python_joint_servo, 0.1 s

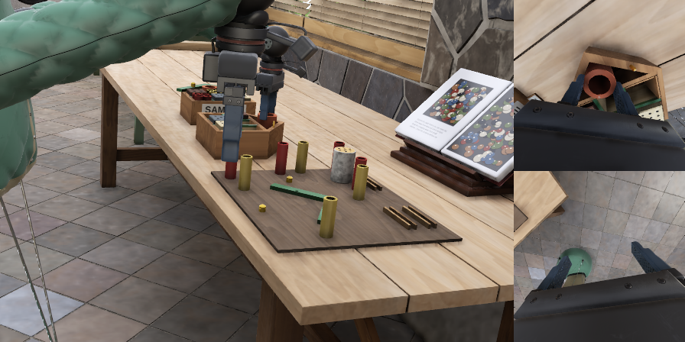R joints 102 78 -80 109 -80 110 -147, 639 -539 1076, 0 0 -100, 0 -100 0, 110. L joints 111 72 -113 107 95 -85 13, 707 502 884, 0 0 -100, -35 -94 0, 52. Torso joints 526. Camera 662 -1408 1310, 2 95 -30, 100 1 9
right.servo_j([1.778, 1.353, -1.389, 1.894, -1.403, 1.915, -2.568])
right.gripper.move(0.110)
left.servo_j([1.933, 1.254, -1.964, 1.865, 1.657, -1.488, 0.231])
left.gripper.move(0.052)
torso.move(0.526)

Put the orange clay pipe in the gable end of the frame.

right.servo_j([1.780, 1.352, -1.389, 1.893, -1.402, 1.917, -2.567])
left.servo_j([1.944, 1.251, -1.995, 1.866, 1.655, -1.466, 0.232])
left.gripper.move(0.042)
torso.move(0.524)
